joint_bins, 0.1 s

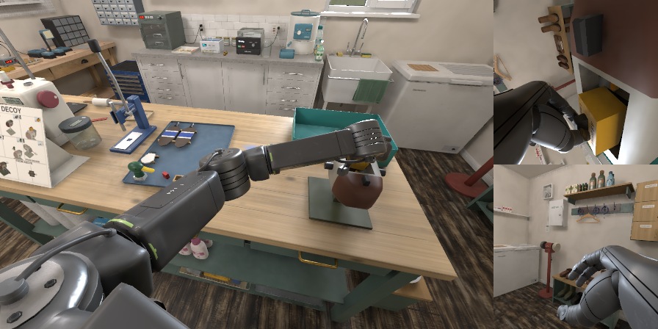R joints -16 37 19 132 -2 -53 82, 487 -414 1078, 79 8 -61, 45 -76 48, 34, tips 12 16 104, 20 62 105, 5 62 105, -8 33 55, -18 32 50. L joints 73 5 -67 73 -151 60 145, 688 -62 1115, 80 32 -51, -24 95 22, 1, tips 14 -30 105, 13 -48 105, 5 -38 53, -9 -36 47, -18 -35 43. Torso joints 797. Base. Head 27 42. Camera 129 36 1473, 66 34 -68, 45 -89 0

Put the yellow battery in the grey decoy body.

128 128 128 128 128 128 128 106 128 128 128 128 128 128 128 128 128 128 128 128 128 128 128 126 129 129 129 127 126 130 0 128 128 128 128 128 128 128 128 128 128 128 128 128 128 128 128 128 128 128 128 128
